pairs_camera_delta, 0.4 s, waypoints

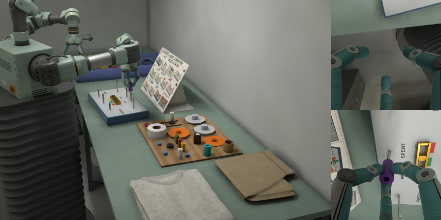R -191 -142 2136, 8 89 44, -98 -1 19, 16, tips 0 -14 146, 15 9 146, -15 9 146. L -507 -290 2207, 0 92 39, 66 30 -69, 61, tips 0 39 146, 33 -19 147, -33 -19 147. Base. Camera 866, 0 -92 -40

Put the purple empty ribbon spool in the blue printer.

R: position x=+1 y=+12 z=+5 rotation rx=-0.6 ry=-0.4 rz=+0.9 grip=-15 thumb thumb_x=+0 thumb_y=+10 thumb_z=-5 index index_x=-14 index_y=-6 index_z=-7 middle middle_x=+13 middle_y=-7 middle_z=-8 | L: position x=+0 y=+0 z=+0 rotation rx=+0.1 ry=+0.0 rz=+0.0 grip=+1 thumb thumb_x=+0 thumb_y=+0 thumb_z=+0 index index_x=+0 index_y=+0 index_z=+0 middle middle_x=+0 middle_y=+0 middle_z=+0 | base forward=+0 left=+0 turn_left=+0.0
